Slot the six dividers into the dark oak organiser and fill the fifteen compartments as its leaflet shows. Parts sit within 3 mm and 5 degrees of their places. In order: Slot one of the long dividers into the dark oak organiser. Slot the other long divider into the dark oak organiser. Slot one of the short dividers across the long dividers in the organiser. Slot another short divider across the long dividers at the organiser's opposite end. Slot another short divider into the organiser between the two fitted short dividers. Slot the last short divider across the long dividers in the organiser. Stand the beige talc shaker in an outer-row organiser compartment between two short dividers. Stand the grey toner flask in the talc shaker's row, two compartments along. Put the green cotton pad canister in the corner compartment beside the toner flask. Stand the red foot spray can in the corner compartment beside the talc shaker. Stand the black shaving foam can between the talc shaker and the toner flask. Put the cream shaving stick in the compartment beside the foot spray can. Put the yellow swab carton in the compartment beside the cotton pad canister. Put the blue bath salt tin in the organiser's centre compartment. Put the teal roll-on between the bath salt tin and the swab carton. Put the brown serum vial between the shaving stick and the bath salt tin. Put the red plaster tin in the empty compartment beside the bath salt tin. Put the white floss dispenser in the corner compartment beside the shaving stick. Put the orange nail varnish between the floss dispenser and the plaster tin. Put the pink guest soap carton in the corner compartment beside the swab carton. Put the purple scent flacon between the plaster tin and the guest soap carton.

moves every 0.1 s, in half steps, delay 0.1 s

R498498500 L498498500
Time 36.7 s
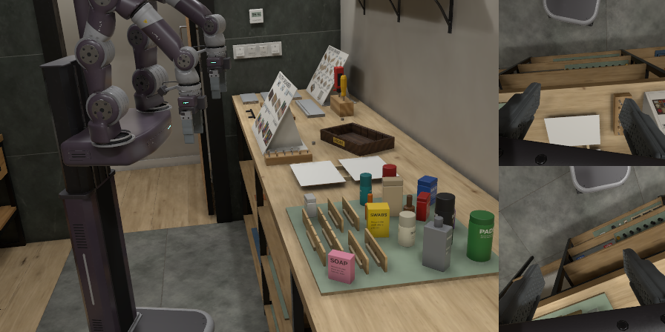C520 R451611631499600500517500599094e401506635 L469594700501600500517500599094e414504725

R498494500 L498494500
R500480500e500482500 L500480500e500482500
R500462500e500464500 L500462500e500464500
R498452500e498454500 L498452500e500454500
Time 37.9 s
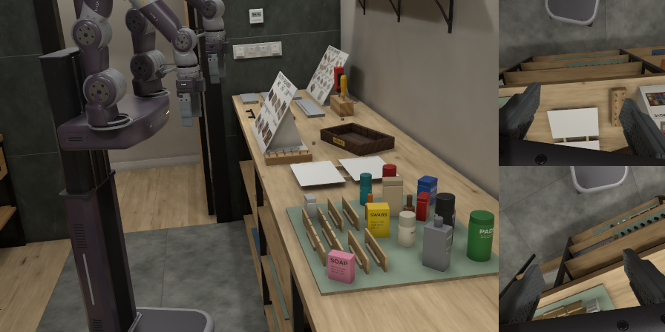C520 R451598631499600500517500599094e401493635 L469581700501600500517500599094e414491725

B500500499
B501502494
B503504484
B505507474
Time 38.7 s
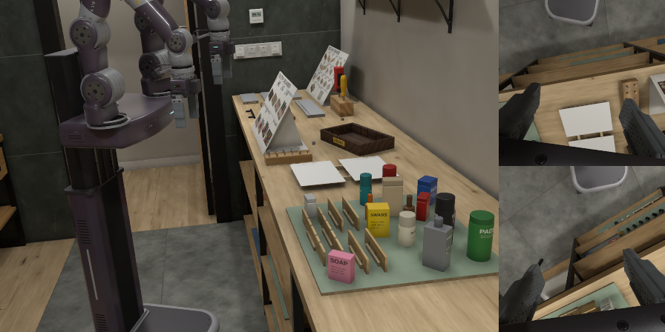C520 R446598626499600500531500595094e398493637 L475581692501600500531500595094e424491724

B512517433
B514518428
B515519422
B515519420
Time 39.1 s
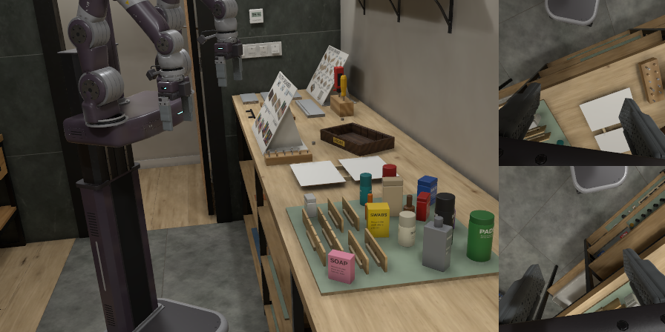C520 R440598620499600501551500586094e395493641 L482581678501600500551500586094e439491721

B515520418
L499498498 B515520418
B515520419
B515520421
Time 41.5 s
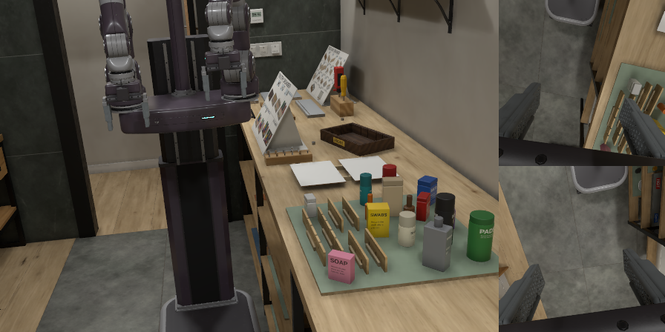C520 R405598624500600501599500511094e395493672 L477581626500600499599500511094e485491685

hold
hold
hold
hold
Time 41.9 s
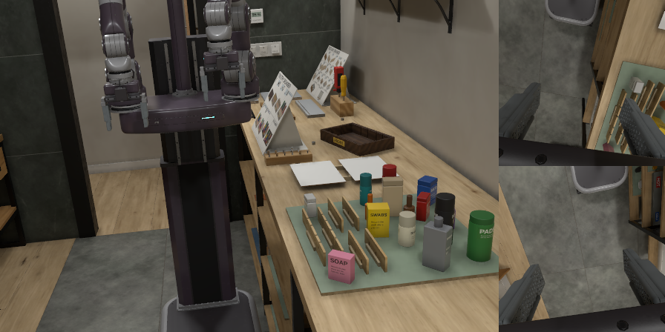C520 R405598624500600501599500511094e395493673 L477581625500600499599500511094e485491685

hold
E503500
E519501
E547503
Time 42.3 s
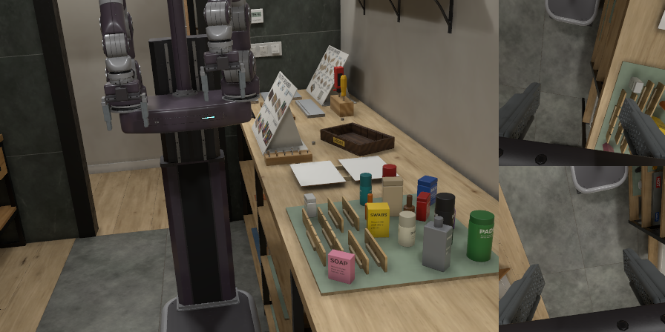C520 R405598624500600501599500511094e395493672 L477581625500600499599500511094e485491685

E581504
E611506
E634507
E648508
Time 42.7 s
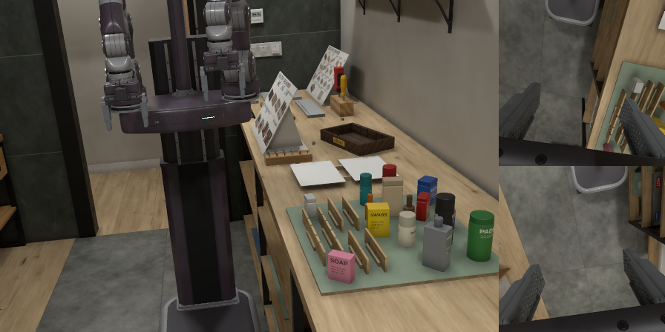C520 R405598624500600501599500511094e395493672 L477581625500600499599500511094e485491685

E650508
E641508
E621507
E592505
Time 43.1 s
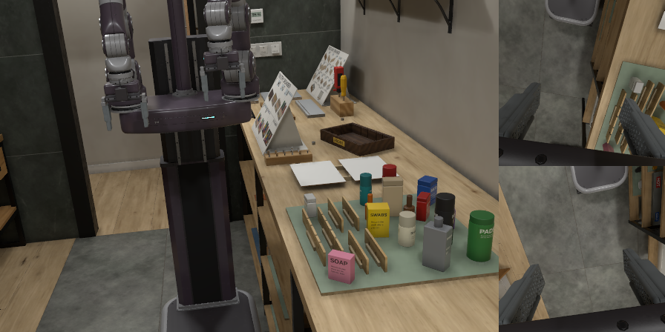C520 R405598624500600501599500511094e395493672 L477581625500600499599500511094e485491685

E557503
hold
hold
hold
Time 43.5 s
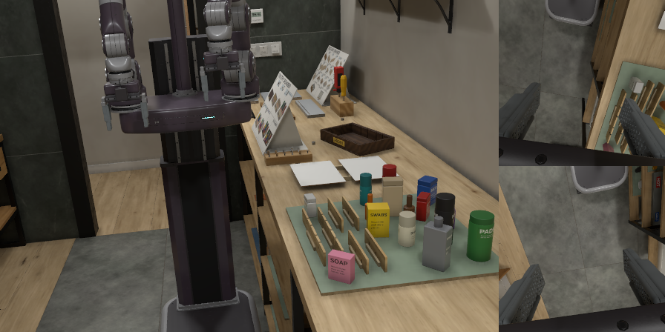C520 R405598624500600501599500511094e395493672 L477581625500600499599500511094e485491685

hold
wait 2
L524496500500500500460
L550498495500500500460
L571520487500500500460
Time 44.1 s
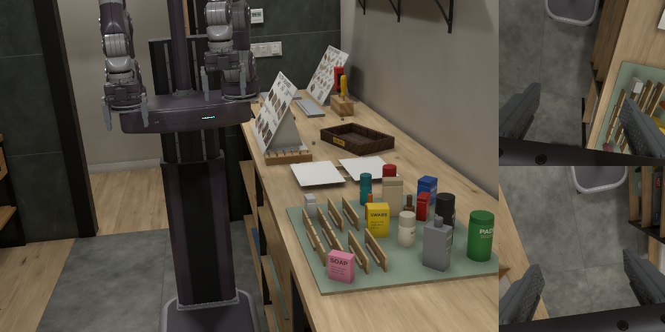C520 R405598624500600501599500511094e395493672 L480581625500600499599500511079e486491685

L584544481500500500460
L586558470500500498466
L581562463500500498500
L573566456
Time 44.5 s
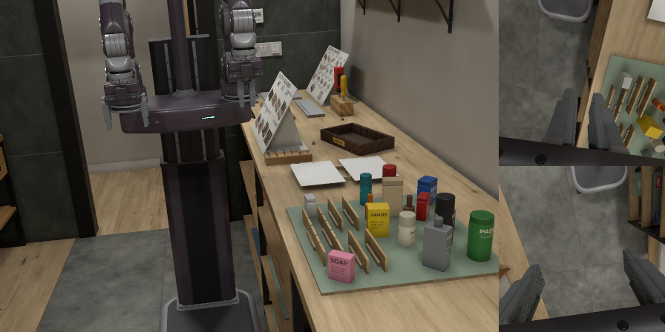C520 R405598624500600501599500511094e395493673 L497590620499600500599501511020e490493673

L568566449
L565566444
L560566440
L558566437
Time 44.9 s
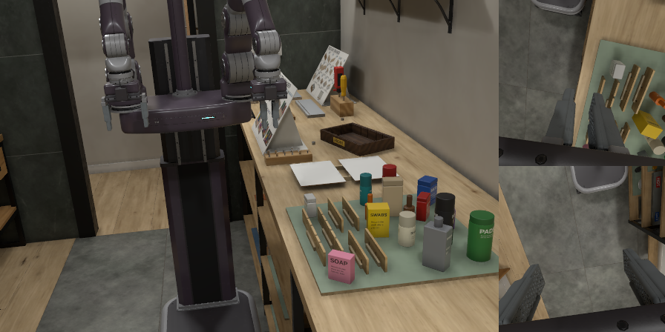C520 R405598624500600501599500511094e395493673 L511604609499600501599501511020e498502655

L553566436
L551566434
L551564432
L550564430
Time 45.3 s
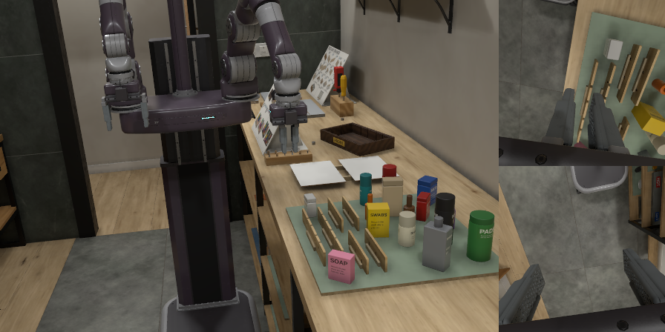C520 R405598624500600501599500511094e395493673 L523618594499600501599501511020e507516640

L551566432498502498500
L553566434
L553568436
L549568444
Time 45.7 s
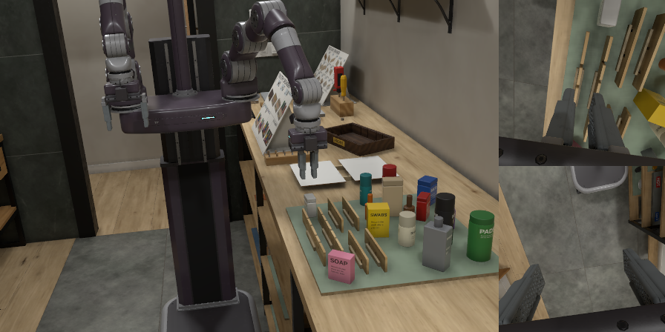C520 R405598624500600501599500511094e395493673 L534632580499600501600500510020e514536628

L543568456
L531558470
L517544483
L507524493
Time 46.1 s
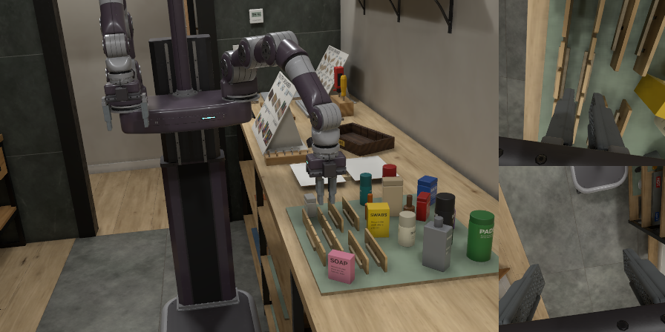C520 R405598624500600501599500511094e395493673 L543646571500600501600500510020e518552624

hold
hold
hold
hold
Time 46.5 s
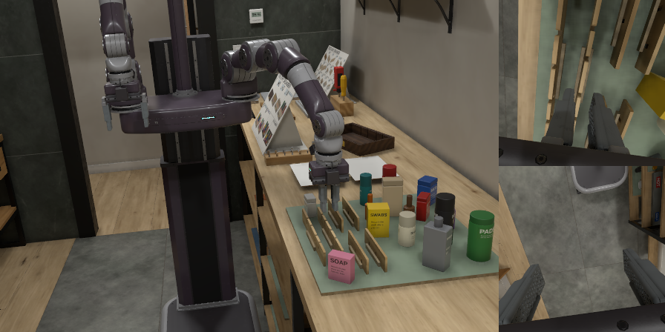C520 R405598624500600501599500511094e395493673 L543648570500600500600500510020e519553623

hold
L496496503
hold
hold
hold
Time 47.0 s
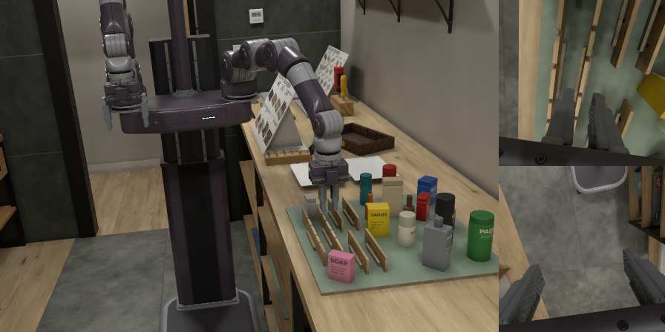C520 R405598624500600501599500511094e395493673 L543648570500600500600500510020e518553623

L500510502
L500524502
L501536504
L501540504
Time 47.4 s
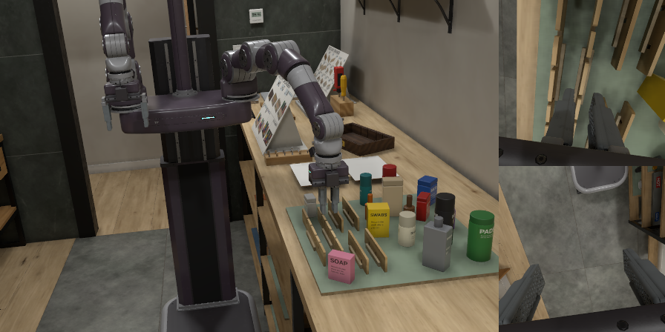C520 R405598624500600501599500511094e395493673 L543651570500600500599500510020e519557623

L498542502500500498500
L498540502
L498532502
L498526502
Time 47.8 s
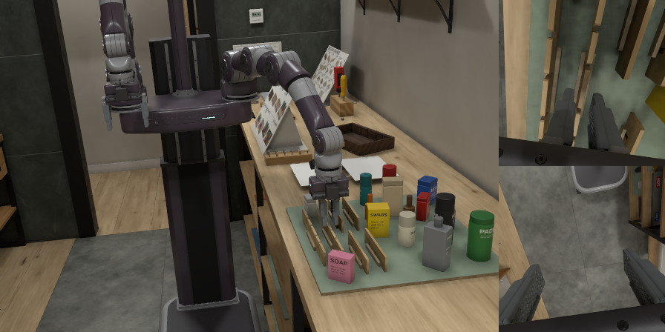C520 R405598624500600501599500511094e395493673 L543660570501600500599499510020e519564622

L498520502
L500514502
L500506502
hold
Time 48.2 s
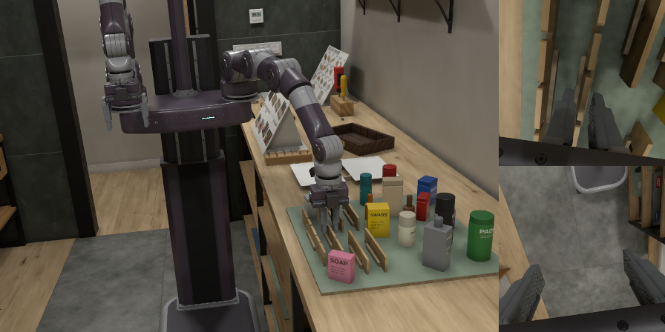C520 R405598624500600501599500511094e395493673 L543665571501600500599499510020e519567622

hold
L498498502
L498498502500500500480
hold
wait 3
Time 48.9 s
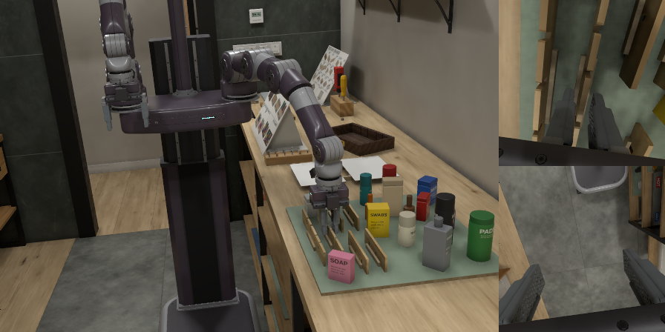C520 R405598624500600501599500511094e395493673 L543665571501600500599499510020e519567622

hold
hold
hold
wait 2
L498468502
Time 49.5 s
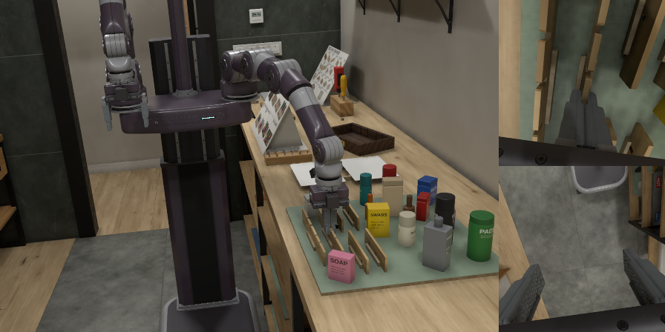C520 R405598624500600501599500511094e395493673 L543665571501600500600499510005e519567622

L499436504
L502408512500496500500
L505396526500492500500
L508402543502484500500
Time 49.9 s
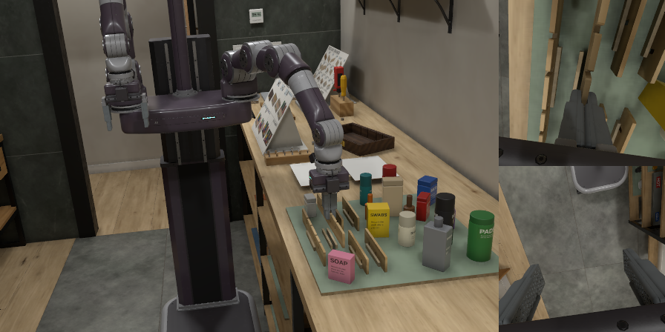C520 R405598624500600501599500511094e395493673 L544648573501600499599499513005e519551625

L511422563502478502500
L520442590502466502500
L526454611502456502500
L528458623502450502500
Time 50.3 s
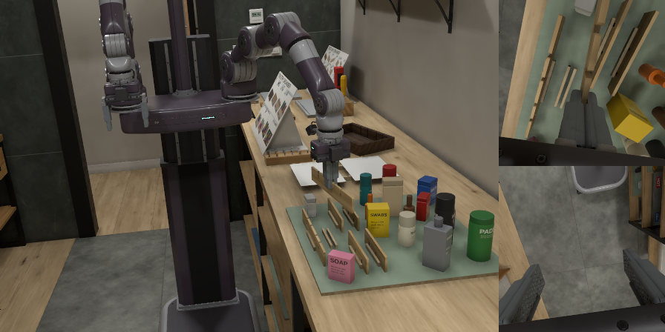C520 R405598624500600501599500511094e395493673 L548635590501600499593500536005e521532635

L527458625502446500500
L527458625502442500500
L527460625504442501500
L527460625504440501500
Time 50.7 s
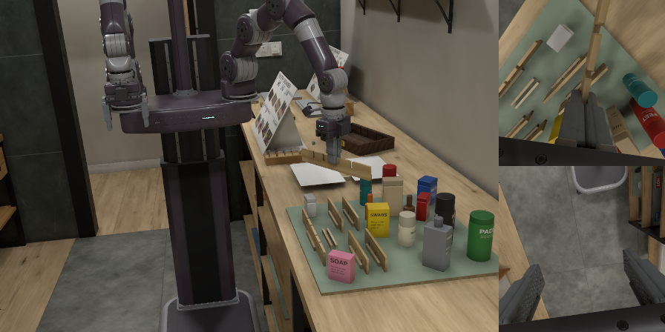C520 R405598624500600501599500511094e395493673 L554627616500600499572500570005e524518650

L527462625502438500500
L526478623502436500500
L527494625502434502500
Re500502500 L529508627502432502500e529486560
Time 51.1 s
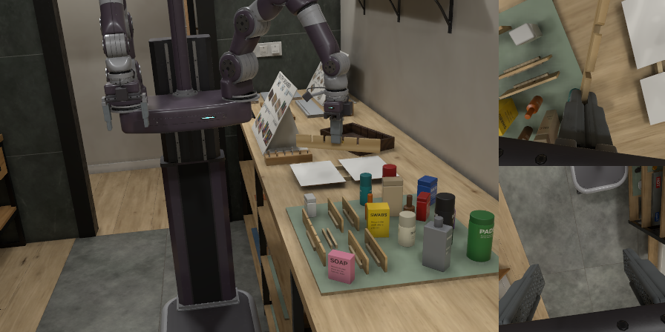C520 R405598624500600501599500511094e395493672 L560623642500600499533501595005e527510666

L529516627502430500500
L527520627504430499500
L527520627504430499500
L527520629502430500500
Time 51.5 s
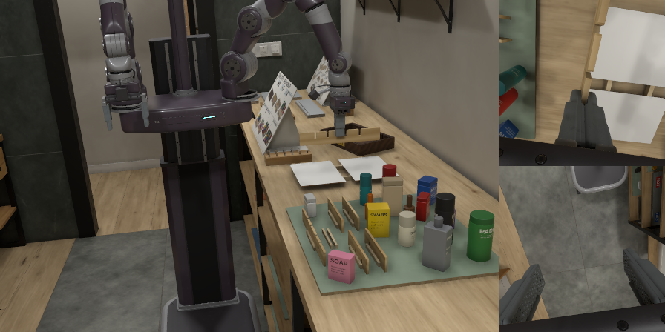C520 R405598624500600501599500511094e395493673 L567627668499600500482500598005e534510679

L527520629502430500500
L527518627504428499500
L527518627504428499500
L529520627504430497500
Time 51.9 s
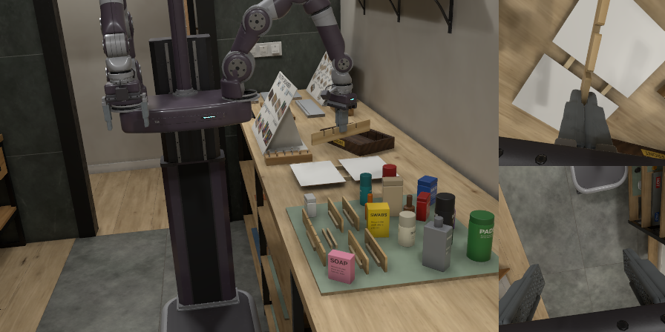C520 R405598624500600501599500511094e395493673 L573631695499600499436500577005e540513695

L529520625502432498500
L527520627502432500500
L527520627502434500500
L529520627504436499500
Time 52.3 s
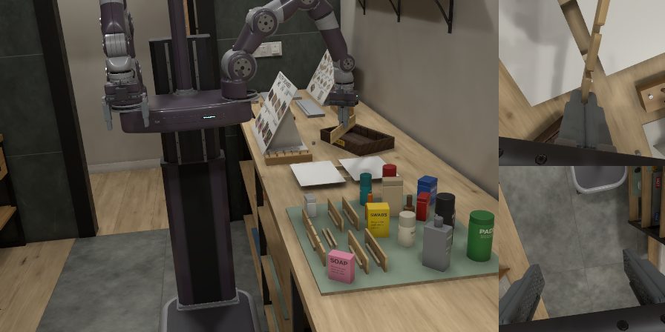C520 R405598624500600501599500511094e395493673 L579636722499600498407500537005e544520712

L529520627504438499500
L529520627504440499500
L529520625502442500500
L529520625502444498500
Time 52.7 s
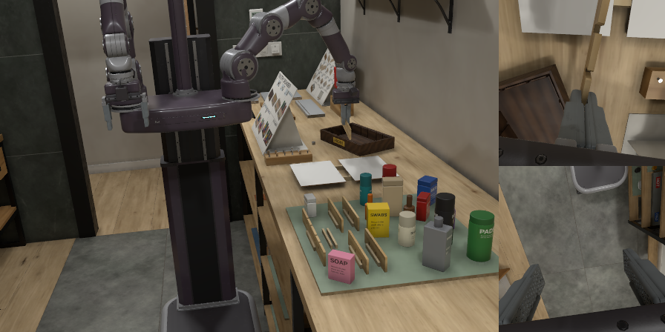C520 R405598624500600501599500511094e395493673 L586641748499600499400499494005e546531727

L528522623504448497500
L524528611504456499500
L519534592502464500500
L513536561502476498500
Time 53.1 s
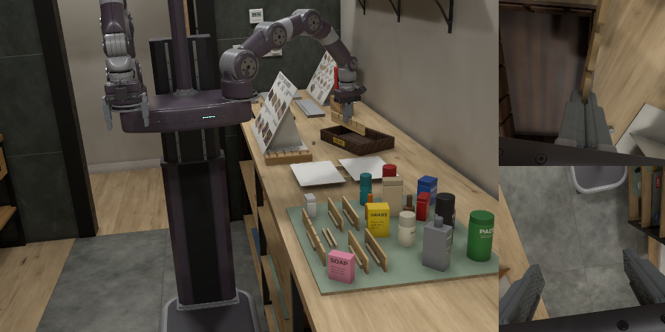C520 R405598625500600501599500511094e395493673 L591647772499600499408499462005e548547740

L508532533504486497500
L502518514
L498506502
hold
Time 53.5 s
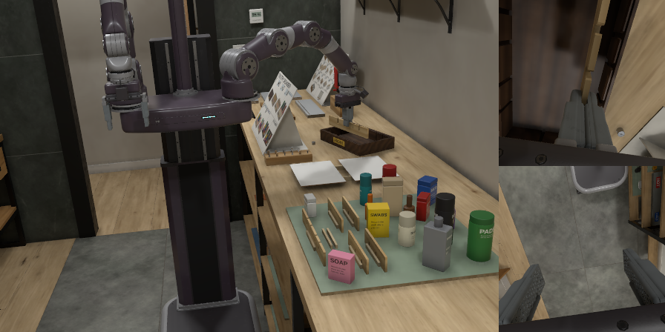C520 R405598625500600501599500511094e395493673 L592651776500600500410500456005e548553742

L498498498
L500500498
L502508500
L504516499
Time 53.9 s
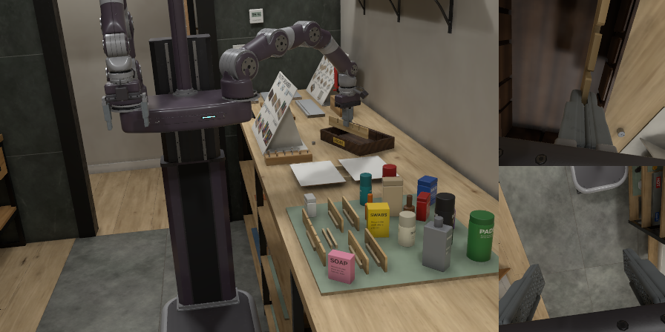C520 R405598625500600501599500511094e395493673 L592652777500600500410500456005e548554742

L502524500500502500500
L500528498
L500530498
L500532498500500498500
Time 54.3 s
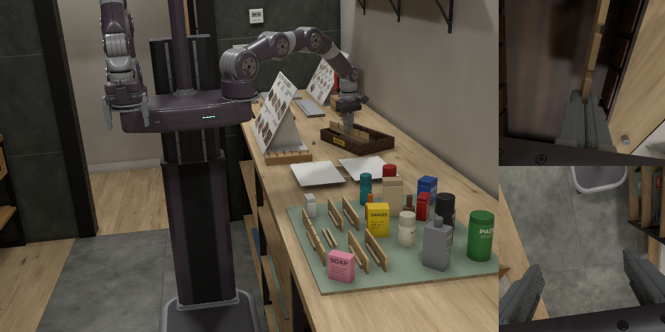C520 R405598625500600501599500511094e395493673 L593659777500600500410500457005e549560743

L498528498
L498524498
L498520498
L500512498
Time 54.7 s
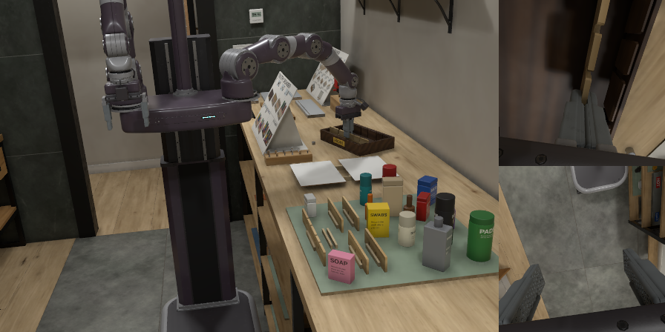C520 R405598625500600501599500511094e395493673 L593665777500600499410500457005e549565743

L500504498
hold
hold
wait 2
L500498498500500500521
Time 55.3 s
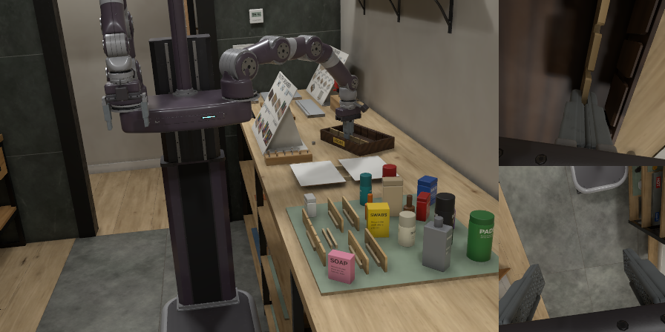C520 R405598625500600501599500511094e395493673 L593665777501600499410500457005e549566743

hold
hold
hold
hold
hold
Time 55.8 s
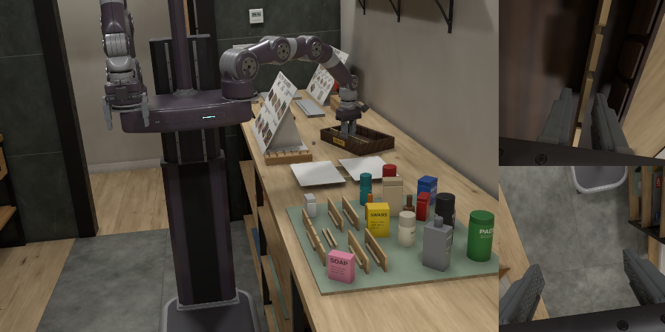C520 R405598625500600501599500511094e395493673 L593666777500600499410500457026e549566743

hold
hold
L497498496
L497498494
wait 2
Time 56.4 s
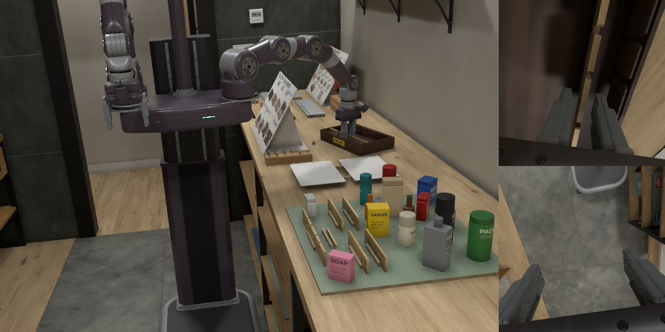C520 R405598625500600501599500511094e395493673 L593666776501600499410500457026e550565743

hold
L499470494500502500500
L498442486500504500500
L496430466500510500500
L492436443500518500500
